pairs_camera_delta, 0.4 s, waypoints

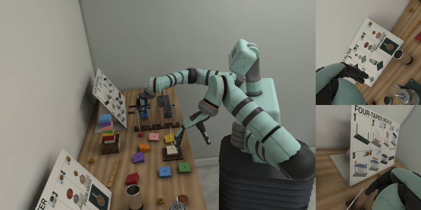R -98 31 1448, -15 93 34, -51 -37 78, 20, tips 13 17 104, 13 62 105, 5 36 62. L 113 125 858, 12 95 27, 99 -13 4, 81, tips 13 10 103, 18 -89 104, 3 -90 105. Base. Camera 1748, -9 -88 -47

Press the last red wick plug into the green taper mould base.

R: position x=+10 y=+96 z=+52 rotation rx=-0.1 ry=-0.1 rz=+0.0 grip=-1 thumb thumb_x=+0 thumb_y=+0 thumb_z=+0 index index_x=+0 index_y=+0 index_z=+0 middle middle_x=+0 middle_y=+0 middle_z=+0 | L: position x=+0 y=+0 z=+0 | base forward=+0 left=+0 turn_left=+0.0
